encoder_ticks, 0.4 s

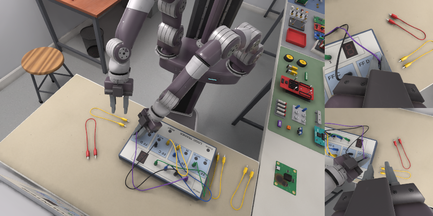R joints 21 13 14 106 28 28 -56, 488 -301 203, 41 9 -91, 20 -98 0, 34. L joints -41 46 18 73 32 8 -38, 514 -223 75, 39 -43 -81, -74 -67 0, 11. Torso joints 717. Base. Camera 843 -139 806, -56 -1 -83, -20 97 12
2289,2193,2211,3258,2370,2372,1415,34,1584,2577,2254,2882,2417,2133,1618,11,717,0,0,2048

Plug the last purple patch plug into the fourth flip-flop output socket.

2290,2193,2211,3258,2370,2374,1414,34,1584,2591,2247,2876,2411,2132,1625,0,718,0,0,2048
